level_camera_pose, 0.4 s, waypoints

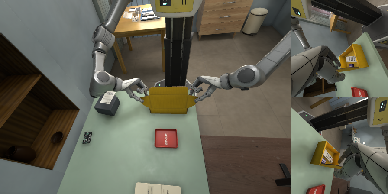R -88 541 413, 53 77 -35, 54 0 84, 14, tips 15 29 135, 17 72 136, 7 47 81, -11 43 71. L 166 541 390, -59 77 -24, 38 0 -92, 15, tips 15 -29 134, 16 -73 135, 7 -47 80, -11 -43 71. Base. Camera 715, -11 79 60, 99 14 0
R478635353553577465554500584014t500500500i500500500m500500500r500500500 L542635348441577476538500408015t500500500i500500500m500500500r500500500 B500500500

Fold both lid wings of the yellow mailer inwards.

R479636353553577465554501584001t502509500i501490500m500500499 L541636348441577475538500408004t502492500i501508500
